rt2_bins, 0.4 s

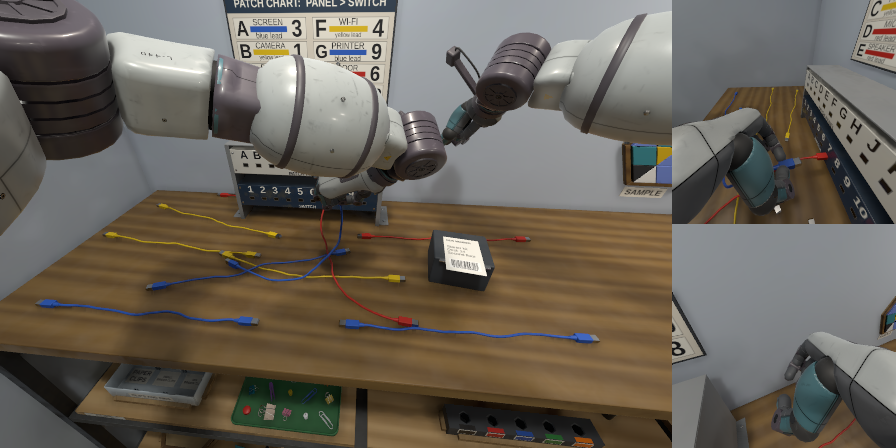R 907 -327 240, 41 35 -84, 64 -76 0, 14, tips 24 34 133, 26 83 136, 9 55 93. L 821 -64 137, 52 -3 -85, -2 -100 1, 2, tips 24 -41 133, 27 -71 136, 9 -56 78. Base. Head -5 34. Camera 264 -8 458, 83 -7 -56, -9 -100 0

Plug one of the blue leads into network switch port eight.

0 128 128 128 128 128 128 224 128 128 128 128 128 128 128 128 128 150 122 90 128 128 128 255 128 128 128 128 128 128 128 128 128 128 128 128 128 128
